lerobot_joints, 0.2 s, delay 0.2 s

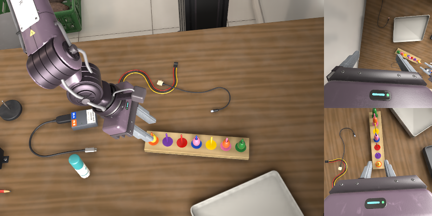R joints 19 60 -37 85 -60 0 22, 461 -301 86, 17 47 -86, 94 -34 0, 36. L joints 49 -16 6 62 -37 -115 43, 627 76 292, 0 0 -100, 0 -100 0, 110. Torso joints 786. Camera 852 -297 873, -48 4 -87, 23 97 -8
{"right_j1.pos": 19.3, "right_j2.pos": 59.6, "right_j3.pos": -36.6, "right_j4.pos": 84.8, "right_j5.pos": -60.3, "right_j6.pos": 0.5, "right_j7.pos": 22.5, "right_grip.pos": 32, "left_j1.pos": 48.5, "left_j2.pos": -16.2, "left_j3.pos": 5.5, "left_j4.pos": 62.1, "left_j5.pos": -36.8, "left_j6.pos": -115.4, "left_j7.pos": 42.6, "left_grip.pos": 100, "t1.pos": 785.6}

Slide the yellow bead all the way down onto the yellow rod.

{"right_j1.pos": 19.4, "right_j2.pos": 57.2, "right_j3.pos": -38.3, "right_j4.pos": 81.1, "right_j5.pos": -58.5, "right_j6.pos": -0.4, "right_j7.pos": 19.6, "right_grip.pos": 32, "left_j1.pos": 48.5, "left_j2.pos": -16.2, "left_j3.pos": 5.5, "left_j4.pos": 62.1, "left_j5.pos": -36.8, "left_j6.pos": -115.4, "left_j7.pos": 42.7, "left_grip.pos": 100, "t1.pos": 785.6}
